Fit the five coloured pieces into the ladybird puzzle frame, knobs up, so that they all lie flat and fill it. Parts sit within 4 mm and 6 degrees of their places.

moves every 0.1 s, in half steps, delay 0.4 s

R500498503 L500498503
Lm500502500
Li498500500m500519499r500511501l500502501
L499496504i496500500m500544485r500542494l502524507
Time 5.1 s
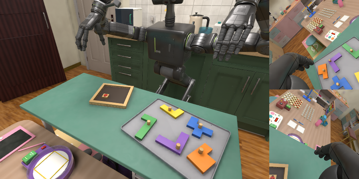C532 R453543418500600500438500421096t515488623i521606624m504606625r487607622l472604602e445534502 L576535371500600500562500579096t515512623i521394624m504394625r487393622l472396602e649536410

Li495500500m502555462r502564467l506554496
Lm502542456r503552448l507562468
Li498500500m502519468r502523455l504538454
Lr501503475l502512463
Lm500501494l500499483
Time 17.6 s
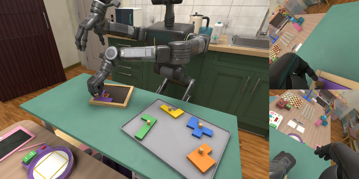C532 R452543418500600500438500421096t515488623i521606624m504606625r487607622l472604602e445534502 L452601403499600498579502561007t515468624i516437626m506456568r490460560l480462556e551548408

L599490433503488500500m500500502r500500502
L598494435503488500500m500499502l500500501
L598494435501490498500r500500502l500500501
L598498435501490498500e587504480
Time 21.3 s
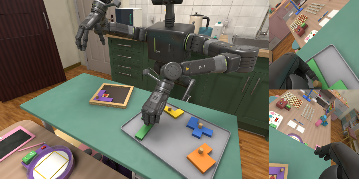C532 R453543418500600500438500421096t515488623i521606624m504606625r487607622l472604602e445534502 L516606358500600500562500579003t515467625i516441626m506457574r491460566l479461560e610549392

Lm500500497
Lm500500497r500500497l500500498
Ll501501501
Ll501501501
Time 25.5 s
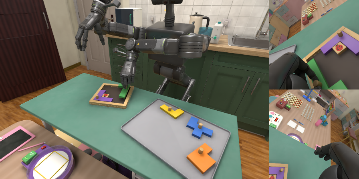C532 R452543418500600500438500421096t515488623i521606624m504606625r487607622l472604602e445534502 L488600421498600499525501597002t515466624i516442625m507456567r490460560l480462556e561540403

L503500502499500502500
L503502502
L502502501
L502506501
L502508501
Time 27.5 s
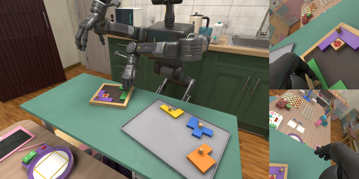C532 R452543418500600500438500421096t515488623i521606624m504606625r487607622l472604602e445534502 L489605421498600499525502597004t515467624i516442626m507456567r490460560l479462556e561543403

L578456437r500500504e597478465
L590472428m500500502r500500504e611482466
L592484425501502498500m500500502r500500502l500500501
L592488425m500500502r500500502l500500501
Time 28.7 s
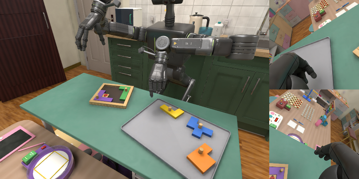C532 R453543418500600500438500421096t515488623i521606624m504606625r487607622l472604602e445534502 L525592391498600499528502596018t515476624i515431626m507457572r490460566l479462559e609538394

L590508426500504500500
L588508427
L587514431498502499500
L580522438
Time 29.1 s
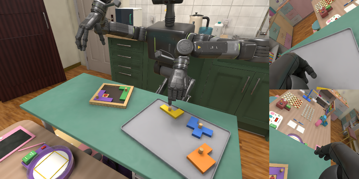C532 R453543418500600500438500421096t515488623i521606624m504606625r487607622l472604602e445534502 L546592374500600500529500596018t515476624i515431626m507457574r490460566l479462559e635544400

L555530457
L531530476500500500500
L512520492
L504506498
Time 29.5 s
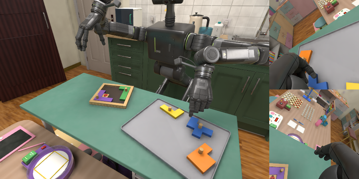C532 R453543418500600500438500421096t515488623i521606624m504606625r487607622l472604602e445534502 L561595361499600500531500595018t515476624i515431626m507457574r490460566l479462559e646548406

hold
hold
hold
hold
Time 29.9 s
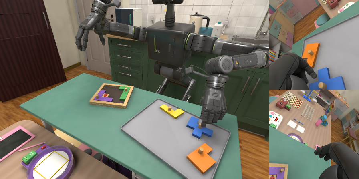C532 R453543418500600500438500421096t515488623i521606624m504606625r487607622l472604602e445534502 L569601354500600500531500595018t515476624i515431626m507457574r490460566l479462559e651551409

L498496503
L496496505
hold
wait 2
L499510504t500495500i500506500
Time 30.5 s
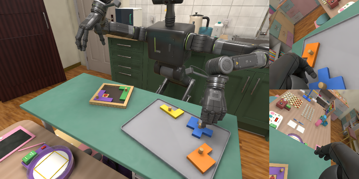C532 R453543418500600500438500421096t515488623i521606624m504606625r487607622l472604602e445534502 L569601354500600500531500595018t515476624i515431626m507457574r490460566l479462559e651551409

L499522504
L500526503i500506500
L499520502t500496500i501506500
L499510502t500496500i501506500
Li501506500
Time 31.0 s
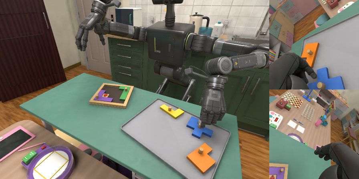C532 R453543418500600500438500421096t515488623i521606624m504606625r487607622l472604602e445534502 L569602355500600500531500595014t515474624i515433626m507457574r490460566l479462559e650551408

L500498503t500496500i500506500
Lt501500500i500502499
Lt501495499i501506498r500500499l500499500
Lt501490497i502510496m500500497r500500497l500499498
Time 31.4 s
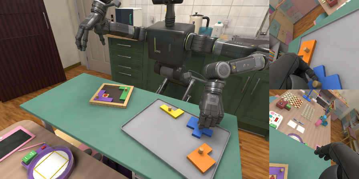C532 R453543418500600500438500421096t515488623i521606624m504606625r487607622l472604602e445534502 L569606355500600500531500595005t515469624i516440626m507457574r490460566l479462559e650552408

Lt501487496i502513495l501500497
Lm500500497r500500497l501500497
Lt501487496m500500497r500500497l501499498
Lm500500497r500500497l501500498
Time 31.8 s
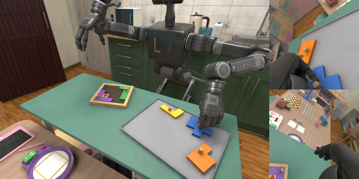C532 R453543418500600500438500421096t515488623i521606624m504606625r487607622l472604602e445534502 L569606355500600500531500595004t515468624i516443626m507457574r490460565l479461559e650552408

Lm500500497r500500497l500500498
Li502513496l501501501
hold
hold
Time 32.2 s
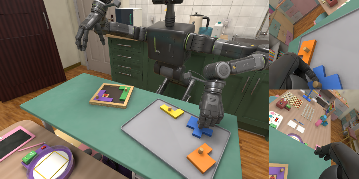C532 R453543418500600500438500421096t515488623i521606624m504606625r487607622l472604602e445534502 L569606355500600500531500595003t515467624i516443625m507456570r490460561l479460556e650552408

Ll501501501
hold
Ll501501501
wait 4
L500478503
L496456505500502500500e497488498
L476434517500506500500e491478493
L450426534500514500500
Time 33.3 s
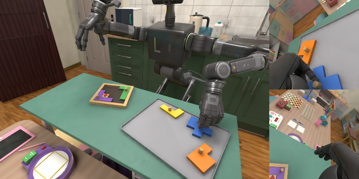C532 R453543418500600500438500421096t515488623i521606624m504606625r487607622l472604602e445534502 L569606355500600500531500595003t515468624i516444626m507456567r490460559l480462556e650552408

L422438550500524500500
L406458561500532500500
L399478566500536500500
L395484568500536500500e436478468
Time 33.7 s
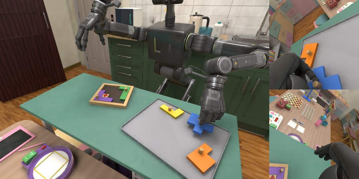C532 R453543418500600500438500421096t515488623i521606624m504606625r487607622l472604602e444534502 L566598356500600500533500594003t515467624i516443626m507456567r490460559l480462556e648549407

L397488566499536502500e434474471
L395490568499536502500
L397492569500538500500
L395492568500536500500
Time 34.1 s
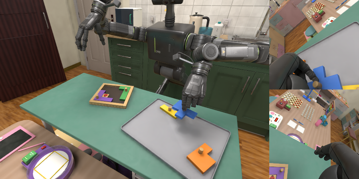C532 R453543418500600500438500421096t515488623i521606624m504606625r487607622l472604602e444534502 L550591366500600500550500586003t515467624i516443626m507456567r490460559l480462556e641546403

L395496568502538501500e414484480
L395498568500536503500
L395500568500536503500
L397502569499536502500
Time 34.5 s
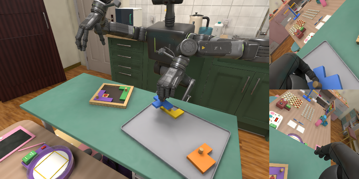C532 R453543418500600500438500421096t515488623i521606624m504606625r487607622l472604602e445534502 L530589379500600500570500571003t515467624i516443626m507456567r490460559l480462556e627541397

L397502566499538502500e403500497
L398504567499538502500e401502503
L398508565500536503500e401504509
L399510566502534501500e399510515
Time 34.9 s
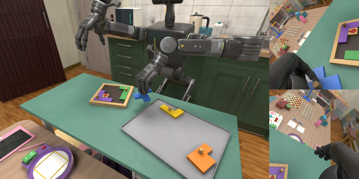C532 R453543418500600500438500421096t515488623i521606624m504606625r487607622l472604602e445533502 L509589392499600500586500552003t515467624i516443626m507456567r490460559l480462556e609539393

L405522562502532501500e401518519
L414532557499526502500
L442540538499516502500
L470538522
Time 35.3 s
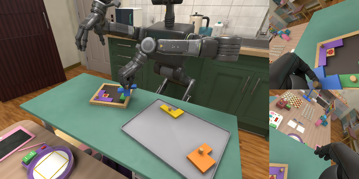C532 R452543418500600500438500421096t515488623i521606624m504606625r487607622l472604602e445534502 L488590405499600500596501528003t515467624i516443626m507456567r490460559l480462556e589539394

L492524507
hold
hold
hold
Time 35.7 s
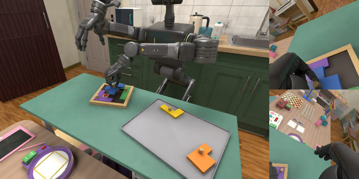C532 R452543418500600500438500421096t515488623i521606624m504606625r487607622l472604602e445534502 L471597416499600500599500510003t515467624i516443626m507456567r490460559l480462556e572543397

hold
hold
L504498501
L506500499
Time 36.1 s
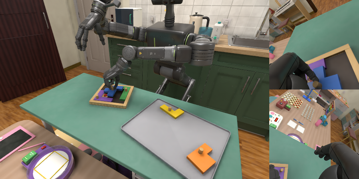C532 R452543418500600500438500421096t515488623i521606624m504606625r487607622l472604602e445534502 L470600416499600500600501510003t515467624i516443626m507456567r490460559l480462556e570545398

hold
hold
L502496501
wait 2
L502498501502500501500
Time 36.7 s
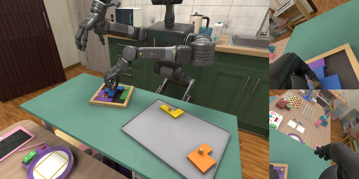C532 R452543418500600500438500421096t515488623i521606624m504606625r487607622l472604602e445534502 L470600416499600500600501510003t515467624i516443626m507456567r490460559l480462556e571545398

L502500501502500504500
L502502501502500504500
L502502501502500504500
L503504500
L503508500
L502512501
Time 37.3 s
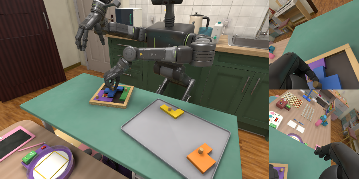C532 R452543418500600500438500421096t515488623i521606624m504606625r487607622l472604602e445534502 L470601416497600501599502510003t515467624i516443626m507456567r490460559l480462556e571546397

L502512501
L502510501
L500508500
hold
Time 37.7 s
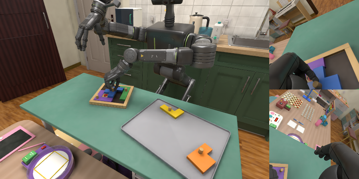C532 R452543418500600500438500421096t515488623i521606624m504606625r487607622l472604602e445534502 L470602416496600502599503510003t515467624i516443626m507456567r490460559l480462556e572547397

hold
hold
Lt500494498i501507498l500500501
L502500501t500501500i500501500l500500501
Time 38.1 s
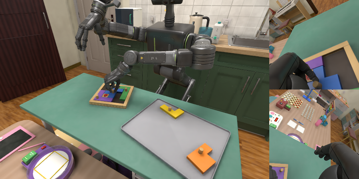C532 R452543418500600500438500421096t515488623i521606624m504606625r487607622l472604602e445534502 L470605416496600502599503510003t515467624i516443626m507456567r490460559l480462556e572549397

Li500499500l501500500
L503496502t500501500i500498500l501500500
L504480501t500502500i500498500
L508462499t500503500i499497500e507478501
L532448485t500508500i499490499m500500502r500500502l500499501e532472492
L564446471500498500500i499490499r500500504e561472484
L590458457498496499500t500503500e589482478
L601470453498496499500m499500502r499499503l500500501e599490481
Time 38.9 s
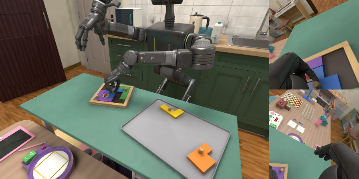C532 R452543418500600500438500421096t515488623i521606624m504606625r487607622l472604602e445534502 L470604416497600502599503510006t515470624i516441626m507456567r490460559l480462557e572548397

L608484450500496497500r500500502l500500501e605496486
L609488449500496497500m500500502r500500502
L609492449500496497500m500500502r500500502l500499501
L608498450500496497500m500500502
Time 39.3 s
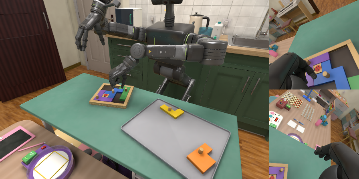C532 R452543418500600500438500421096t515488623i521606624m504606625r487607622l472604602e445534502 L480594411496600501599504511018t515477624i515432625m507456569r491460563l479462558e583543394

L608500450500494497500m500500502
L608502450500494497500m500500502e605512519
L608504450500494497500e600512525
L605508451500496497500e593512530
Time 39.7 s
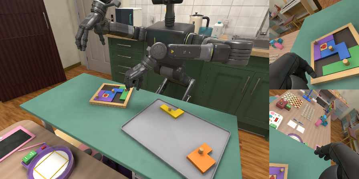C532 R453543418500600500438500421096t515488623i521606624m504606625r487607622l472604602e445533502 L502592401497600501599503514017t515476624i515430625m506457571r490460565l479462559e605543392

L600516454500496497500
L589524458
L566532471500498497500
L536530483
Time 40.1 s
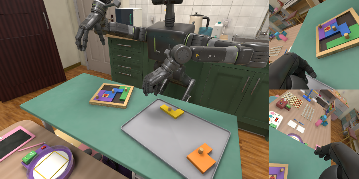C532 R453543418500600500438500421096t515488623i521606624m504606625r487607622l472604602e444534502 L523593390498600500598502518017t515476624i515430625m506457573r490460566l479461559e626546396

L515520494
hold
hold
hold
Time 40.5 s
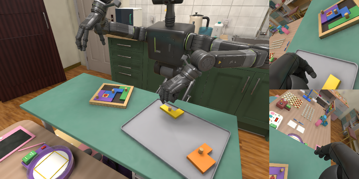C532 R453543418500600500438500421096t515488623i521606624m504606625r487607622l472604602e445534502 L541598382499600500598501520017t515476624i515430625m506457574r490460566l479461559e641550402

hold
hold
L498498503
hold
L498498503
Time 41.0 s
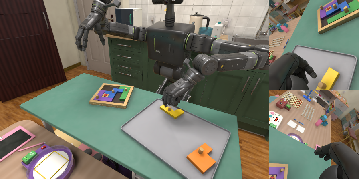C532 R453543418500600500438500421096t515488623i521606624m504606625r487607622l472604602e445534502 L543600381500600500598500520017t515476624i515430625m506457574r490460566l479461559e643551403

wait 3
L499510504t500495500i500505500
L499522504
L499526504
L500520503t500496500i500505500
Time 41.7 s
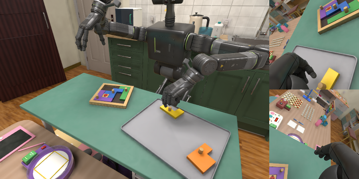C532 R453543418500600500438500421096t515488623i521606624m504606625r487607622l472604602e445534502 L543601381500600500598500520017t515476624i515430625m506457574r490460566l479461559e642551403

L500510503t500496500i500505500
L500504503i501505500
Lt500496500i501505500
Lt500496500i501505500
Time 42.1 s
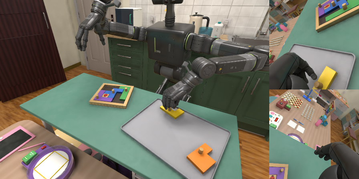C532 R453543418500600500438500421096t515488623i521606624m504606625r487607622l472604602e445534502 L543605381500600500598500520010t515471624i515435625m506457574r490460566l479461559e642552403

Lt500498500i500501500
Lt500496498i500505498
Lt501491497i501509497m500500497r500500497l500500498
Lt501488496i502513495
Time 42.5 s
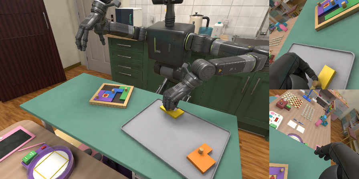C532 R453543418500600500438500421096t515488623i521606624m504606625r487607622l472604602e445534502 L543606381500600500598500520004t515467624i516440626m506457574r490460566l479461559e642552403

Li502512496m500500497r500500497l501500497
Lt501487496m500500497r500500497
Lm500500497l501499497
Ll501501500
hold
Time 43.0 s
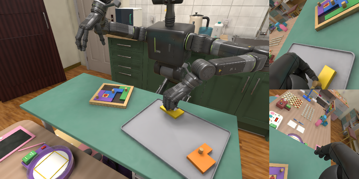C532 R453543418500600500438500421096t515488623i521606624m504606625r487607622l472604602e445534502 L543606381500600500598500520002t515466624i516442625m506457571r490460563l479461558e642552403

Ll501501501
Li502512496l501501501
hold
hold
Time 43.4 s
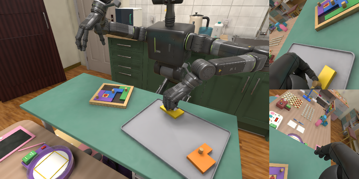C532 R453543418500600500438500421096t515488623i521606624m504606625r487607622l472604602e445534502 L543606381500600500598500520002t515466624i516442625m507456568r490460561l480462557e642552403

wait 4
L499480502
L498462503
L483440509500506500500
L462430519500514500500
L431436529499524502500e437474470
L409456538500534500500e416474464
L397474543500538500500e399478463
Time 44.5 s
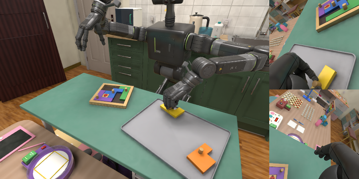C532 R453543418500600500438500421096t515488623i521606624m504606625r487607622l472604602e445534502 L542603381500600500598500520002t515466624i516442625m507456568r490460561l480462557e642552403

L394484544500540500500
L396492545499540502500
L394496544499540502500
L394500544499538502500e382504488
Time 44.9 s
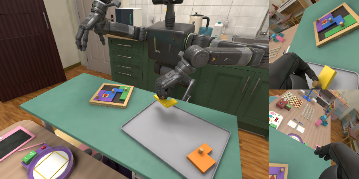C532 R453543418500600500438500421096t515488623i521606624m504606625r487607622l472604602e445534502 L531592386500600500600500505002t515466624i516442625m507456568r490460561l480462557e632547398

L394502544499538502500e380504497
L396506545499538502500e378510506
L396510545499540502500e376518514
L405522540499534502500e384524521
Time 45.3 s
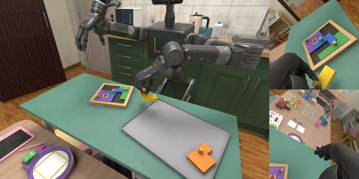C532 R453543418500600500438500421096t515488623i521606624m504606625r487607622l472604602e445534502 L510590394500600500597500478002t515466624i516442625m507456568r490460561l480462557e610546392

L420534534499528502500e402528524
L449538523502518501500e437528519
L476536511
L495522503
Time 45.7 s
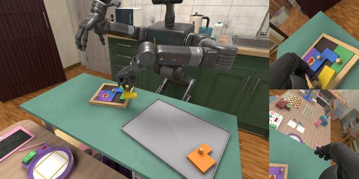C532 R453543418500600500438500421096t515488623i521606624m504606625r487607622l472604602e445533502 L489592402499600500588500453002t515466624i516442625m507456568r490460561l480462557e586548393

L502506501
L503498502499498502500
hold
L502498501
